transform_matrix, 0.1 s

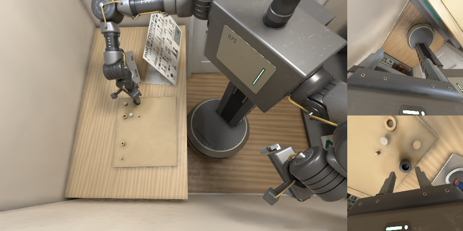R 465 -342 78, 0 0 -100, 19 -98 0, 53. L 304 317 471, -11 0 -99, -23 -97 3, 110. Base. Camera 530 178 1045, -17 -29 -94, -79 62 -5
right matrix: 0.982 0.186 0.003 0.465 0.186 -0.982 -0.003 -0.342 0.003 0.003 -1.000 0.078; gripper: 0.053
left matrix: 0.967 -0.232 -0.108 0.304 -0.234 -0.972 -0.004 0.317 -0.104 0.029 -0.994 0.471; gripper: 0.110
base: 0.000 0.000 0.000

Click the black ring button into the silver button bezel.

right matrix: 0.982 0.187 0.003 0.465 0.187 -0.982 -0.003 -0.343 0.003 0.003 -1.000 0.075
left matrix: 0.967 -0.232 -0.107 0.304 -0.234 -0.972 -0.005 0.317 -0.103 0.029 -0.994 0.471
